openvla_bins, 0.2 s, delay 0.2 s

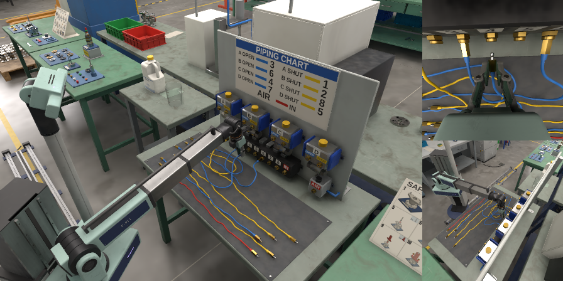R 162 68 1648, 25 66 71, 65 44 -62, 14. Base. Camera 1125, -4 -79 -61

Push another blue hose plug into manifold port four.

132 125 130 129 129 130 0 128 128 128
